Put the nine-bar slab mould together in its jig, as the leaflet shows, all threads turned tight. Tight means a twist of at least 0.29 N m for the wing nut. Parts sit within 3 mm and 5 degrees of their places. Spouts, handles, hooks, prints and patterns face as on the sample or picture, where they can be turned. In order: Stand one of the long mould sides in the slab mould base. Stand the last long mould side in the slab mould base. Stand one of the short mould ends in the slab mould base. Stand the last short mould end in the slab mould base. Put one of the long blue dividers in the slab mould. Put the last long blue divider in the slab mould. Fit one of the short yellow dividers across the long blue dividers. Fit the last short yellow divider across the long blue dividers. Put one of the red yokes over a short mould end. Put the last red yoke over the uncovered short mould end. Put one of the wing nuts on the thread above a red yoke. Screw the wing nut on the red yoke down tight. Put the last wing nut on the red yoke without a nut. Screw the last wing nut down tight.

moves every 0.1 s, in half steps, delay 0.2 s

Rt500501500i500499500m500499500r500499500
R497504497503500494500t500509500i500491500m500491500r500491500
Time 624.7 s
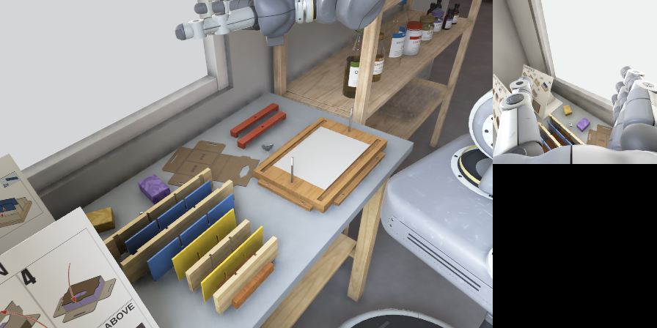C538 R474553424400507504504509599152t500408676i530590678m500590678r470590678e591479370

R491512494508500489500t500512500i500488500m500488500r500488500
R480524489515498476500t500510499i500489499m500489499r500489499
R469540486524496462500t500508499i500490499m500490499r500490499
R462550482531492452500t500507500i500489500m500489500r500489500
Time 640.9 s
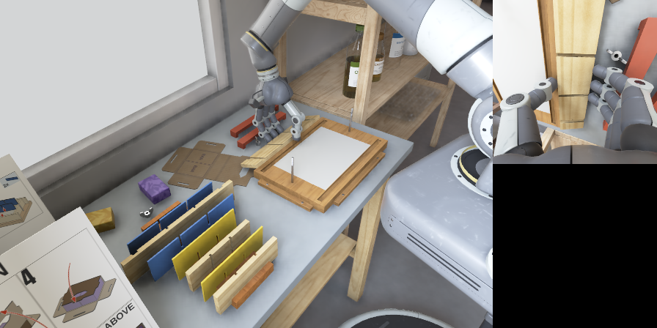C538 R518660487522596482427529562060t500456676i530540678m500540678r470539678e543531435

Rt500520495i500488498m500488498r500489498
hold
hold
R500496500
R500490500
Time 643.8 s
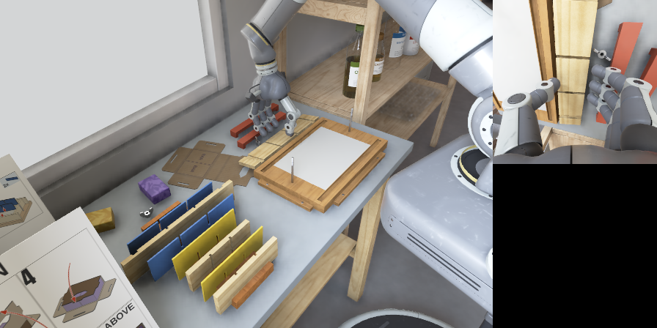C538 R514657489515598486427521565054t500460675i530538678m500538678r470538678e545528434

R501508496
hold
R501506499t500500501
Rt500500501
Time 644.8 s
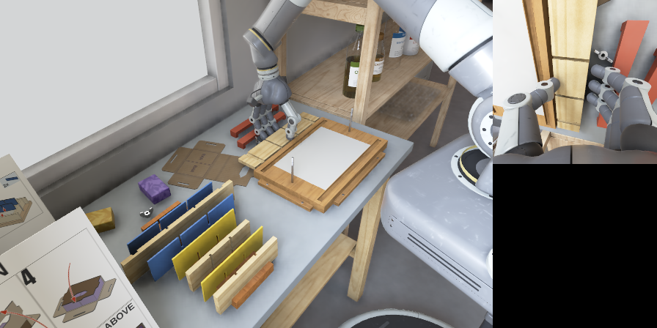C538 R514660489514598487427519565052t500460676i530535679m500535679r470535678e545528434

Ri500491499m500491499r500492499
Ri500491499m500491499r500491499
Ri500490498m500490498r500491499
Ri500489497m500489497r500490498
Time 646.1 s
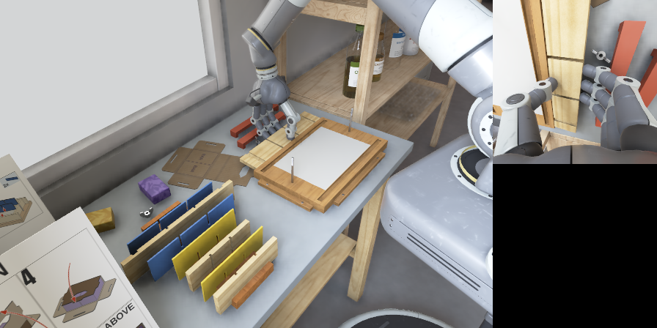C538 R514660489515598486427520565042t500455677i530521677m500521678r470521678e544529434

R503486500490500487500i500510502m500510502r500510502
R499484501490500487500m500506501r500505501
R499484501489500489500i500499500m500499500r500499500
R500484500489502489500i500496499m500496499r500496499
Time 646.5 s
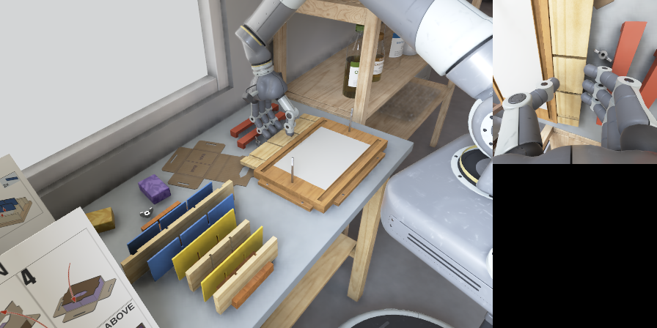C538 R514656489522595480428530563043t500459676i530525679m500526679r470526679e542533435

R501484499490500487500i500495499m500495499r500495499
R500486497491500489500r500497499
R500488497493500490500
R503486497493500493500
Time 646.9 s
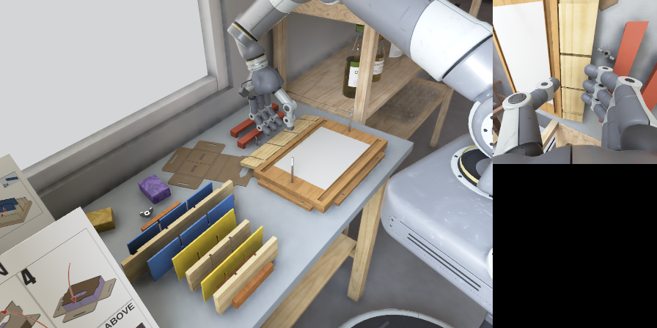C538 R514653489530591473432541560042t500459676i530524678m500524679r470524679e539540437

R506488497493500493500
R506488497494500494500
R504488496496500496500
R506490494497500497500
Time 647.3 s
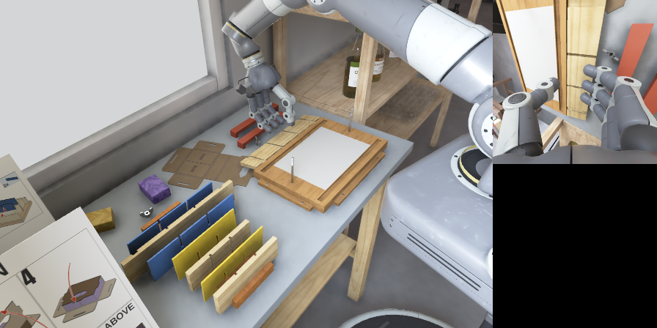C538 R515650489536588468434548558041t500459676i530523678m500523678r470523678e538544437

R507492496
R507492496500500497500
R507492496
R506494494
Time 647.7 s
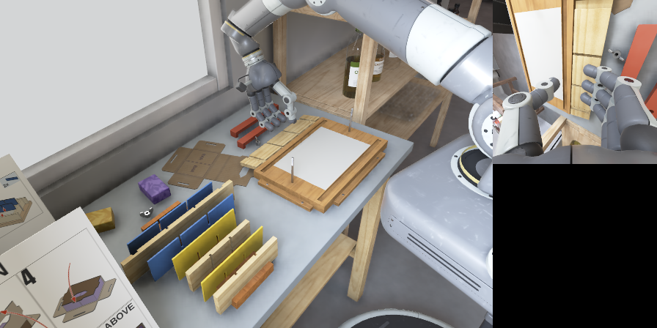C538 R516647488538586466435551557041t500459676i530523678m500523678r470523678e538543437

R504498496
R504502496500500503500
R504504496501500504500
R506504497504500504500
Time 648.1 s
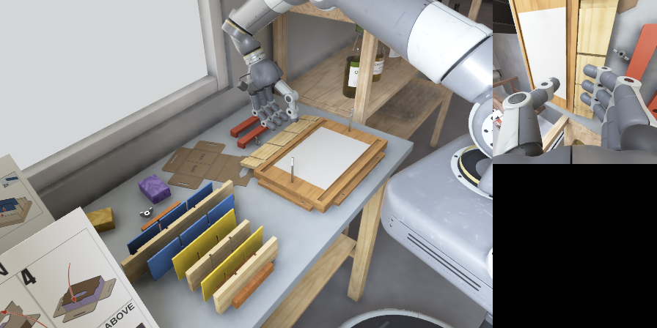C538 R517646487538586466436551557041t500459676i530523678m500523678r470523678e538541436

R504504496504500504500
R503504497503500503500
hold
R501500499
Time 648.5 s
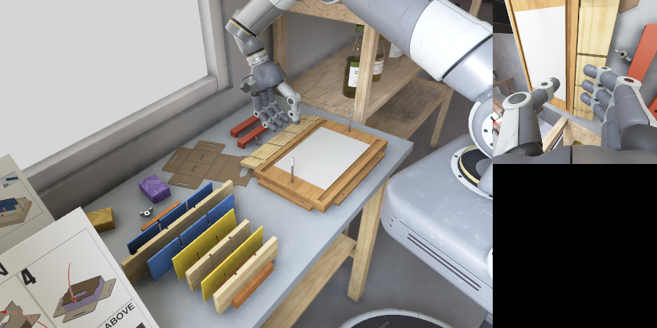C538 R518647486536588468434548558041t500459676i530523678m500523678r470523678e539538435

hold
hold
hold
R497506503504500504500t500504500i500511500m500511500r500511500
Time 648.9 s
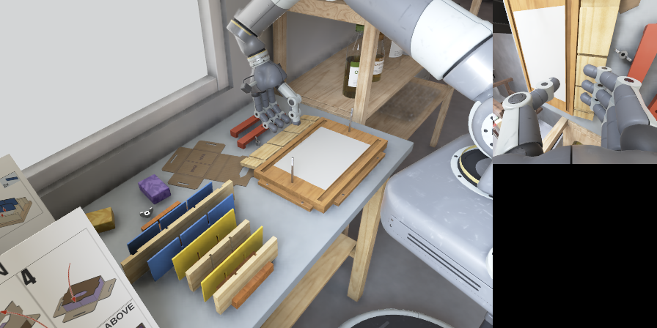C538 R518648485535588469434547558041t500459676i530523678m500523678r470523678e539537435

R496512504506500508500
R494516506509500511500
R493520507511500514500
R492520506513500515500
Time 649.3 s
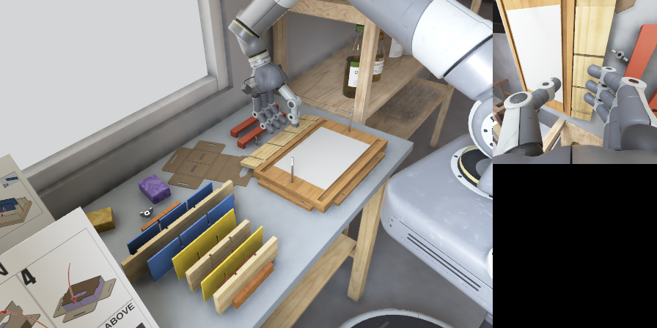C538 R517650486532590471432543560047t500462676i530532678m500532678r470532678e540536435

R493522504514500514500
R494524506513500513500
R496526504509500511500
R499524501504500507500
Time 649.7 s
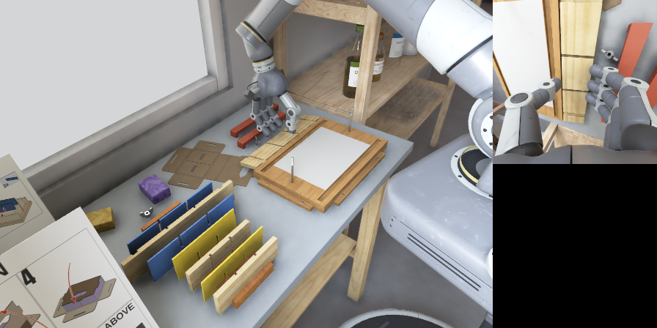C538 R515655488522596480429529563048t500463676i530534678m500534678r470534678e543531434

R501520501503500503500
R501514499
R503510497t500501499
R503508497
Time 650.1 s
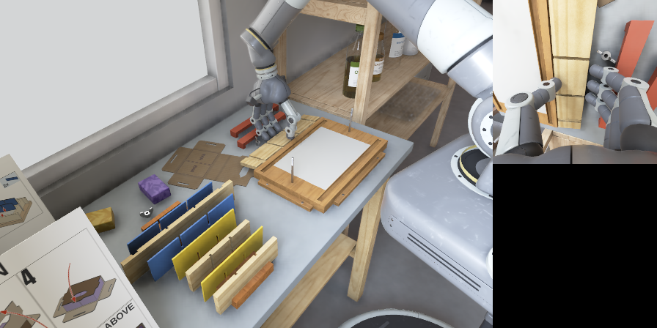C538 R515659488518597484427524564048t500463676i530534678m500534678r470534678e544530435

hold
R501506499
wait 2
R503506497503500503500
R506504494506500506500t500500501
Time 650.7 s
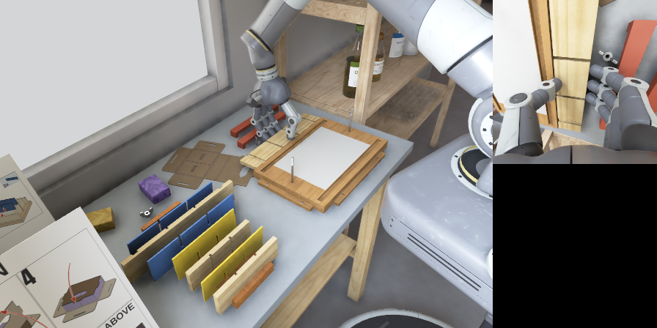C538 R515660488518597484427525564047t500464675i530534678m500534678r470534678e544531435

R510504493504500507500
R510504493504500507500
R510504493504500504500
R507502493503500503500
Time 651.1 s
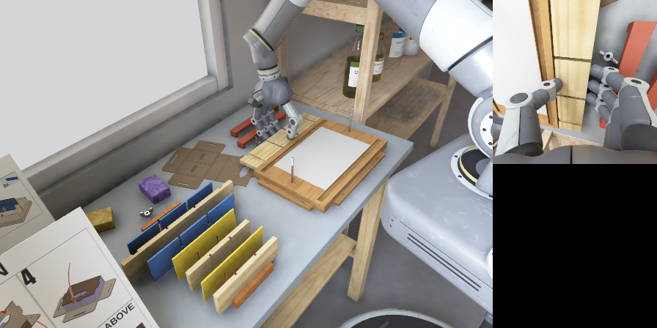C538 R516660487515598486427521565046t500466675i530535678m500535678r470535678e545528434

R506498494t500495502i500498499m500498499
R504492496497500497500i500497499m500497499r500497500
R503486497493500493500t500494502
R501484499490500490500t500494501i500497499m500497499r500497499
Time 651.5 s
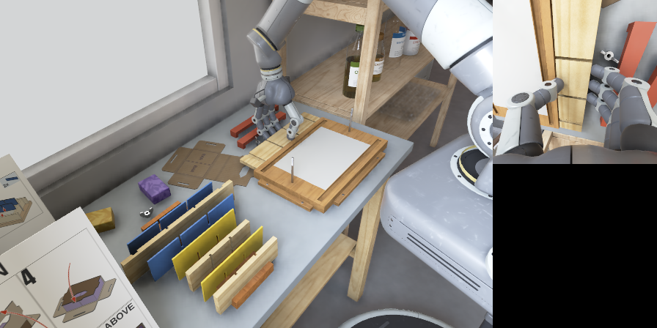C538 R516659487513598488426518565046t500467675i530536679m500536679r470536678e546525433

R501484499489500486500t500498499
R501484499489500486500t500501499i500496499m500496499
R501484499487500487500r500496499
R503486500487502487500i500496500
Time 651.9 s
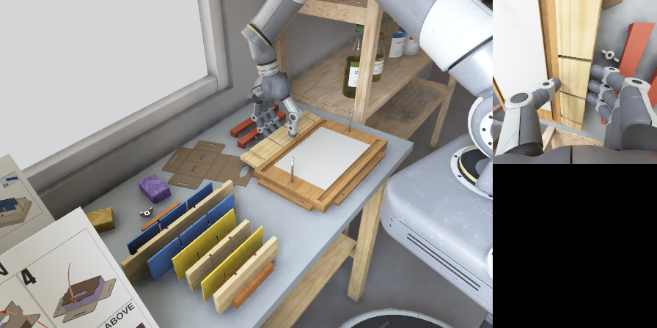C538 R516656487520596482428527564050t500462677i530535678m500535678r470535678e544528433

R503490497491502489500m500496500
R503494497496500493500r500496500
R504496496
R504498496497500497500
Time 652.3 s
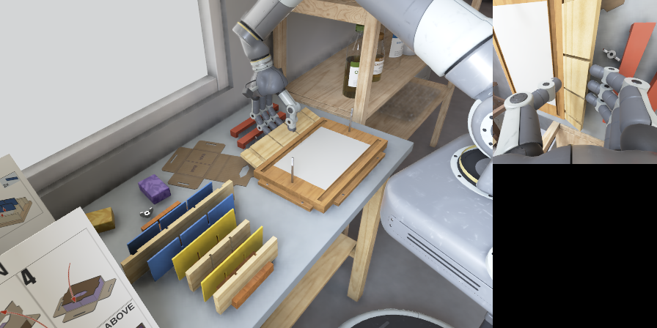C538 R516652487527593475431537562048t500463676i530534678m500535678r470535678e541534435

hold
hold
hold
R506496497494500494500
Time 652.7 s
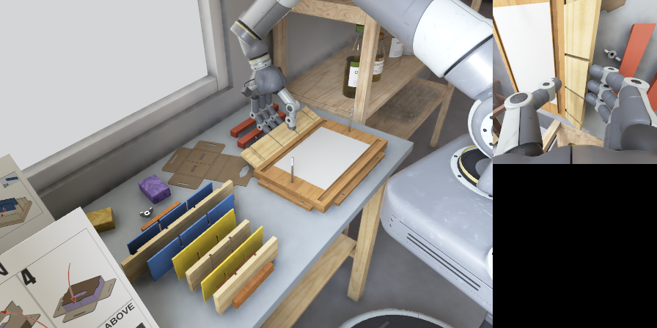C538 R516652487528592475431538561048t500463676i530534678m500534678r470534678e541534435

R506490497490500490500
R504488496490500487500
R506486494490500487500
R506488494491500489500
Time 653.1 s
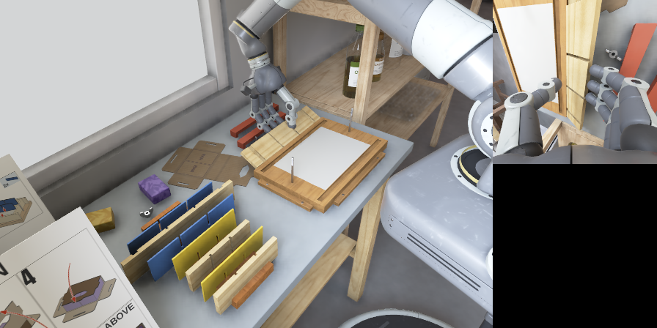C538 R516650488531591472432542560048t500463676i530534678m500534678r470534678e540537436

R506492494493500493500
R507494493494500494500
R508496494
hold
